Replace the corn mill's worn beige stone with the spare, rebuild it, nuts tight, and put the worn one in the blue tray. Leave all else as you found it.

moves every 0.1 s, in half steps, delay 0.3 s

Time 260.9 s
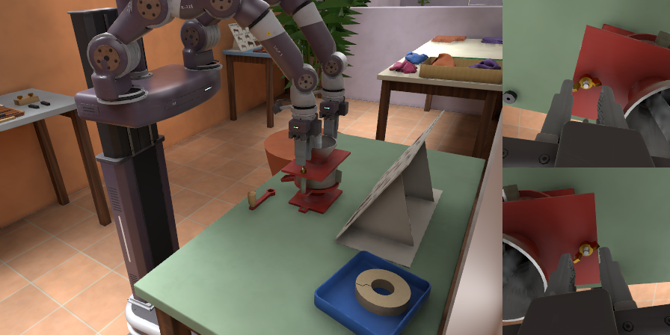C526 R524613487500600500472500404029e476505489 L551613526500600500471500404030e510502545

R500498500498382499500 L498498499500382500500
R498498499498390499500 L498498499500390500500
R496498499500430500500 L498498499500430500500
R496498499500476500500 L497498501500474500500
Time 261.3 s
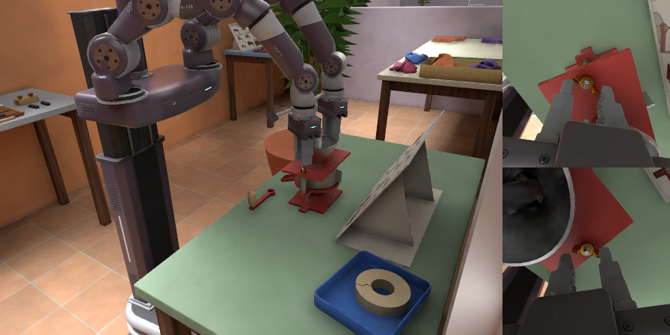C526 R524613487500600500566500425029e476505488 L551612526500600500565500424030e510502545

hold
hold
R499522502500450500500 L496522499500452500500
R499544502500408500500 L496544499500410500500
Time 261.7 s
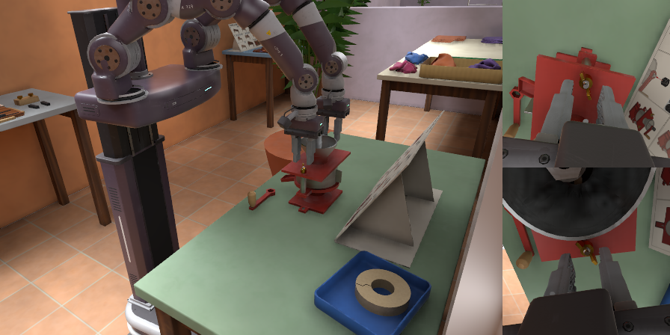C526 R524613487500600500586500449029e476505488 L551612526500600500586500449030e510502545

R498538499500426500500 L498538499500430500500
R499516497499468497471 L500514500501474498471
L498502499499494497500
L498498499
